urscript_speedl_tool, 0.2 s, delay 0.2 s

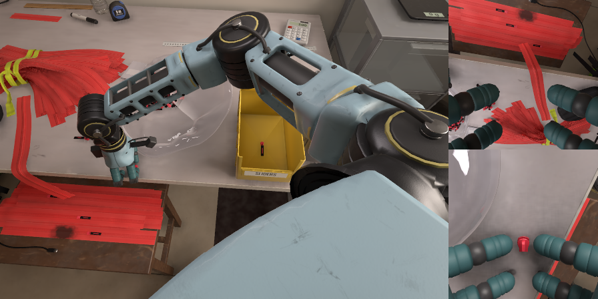R -249 570 289, -4 100 0, 23 0 -97, 15, tips 19 -16 109, 19 16 109, -19 15 109, -19 -15 109. L -468 310 139, -9 96 27, -99 -5 -15, 36, tips 19 26 110, 19 -26 111, -19 -26 110, -19 26 110. Camera 563, 1 85 53, 100 -1 0

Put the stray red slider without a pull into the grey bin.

speedl(in_tool([0.000, 0.000, 0.000, 0.00, 0.00, 0.00]), a=5) # right
rq_move(255) # right
set_thumb([0.000, 0.016, 0.000]) # right
set_index([0.000, -0.015, 0.000]) # right
set_middle([0.000, -0.015, 0.000]) # right
set_ring([0.000, 0.014, 0.000]) # right
speedl(in_tool([0.000, 0.000, 0.000, 0.00, 0.00, 0.00]), a=5) # left
rq_move(172) # left
set_thumb([0.000, 0.000, 0.000]) # left
set_index([0.000, 0.000, 0.000]) # left
set_middle([0.000, 0.000, 0.000]) # left
set_ring([0.000, 0.000, 0.000]) # left
